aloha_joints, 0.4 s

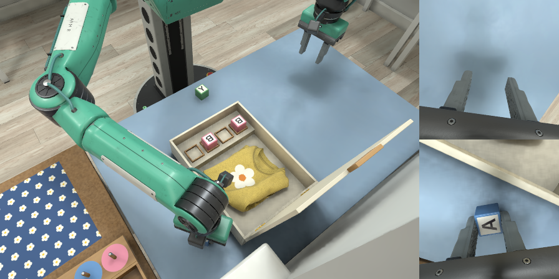R joints 79 40 -78 62 -99 90 75, 740 -379 790, 0 1 -100, 81 59 1, 31. L joints 101 40 -95 114 98 -88 -6, 512 142 902, 0 0 -100, -98 -18 0, 46. Torso joints 500. Camera 882 -466 1474, -43 30 -85, 56 83 1
[1.770, 0.699, -1.666, 1.993, 1.716, -1.534, -0.106, 0.42, 1.380, 0.704, -1.366, 1.085, -1.731, 1.566, 1.309, 0.28, 0.500]

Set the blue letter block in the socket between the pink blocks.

[1.770, 0.699, -1.666, 1.993, 1.716, -1.534, -0.106, 0.42, 1.408, 0.715, -1.355, 1.103, -1.718, 1.598, 1.294, 0.24, 0.500]
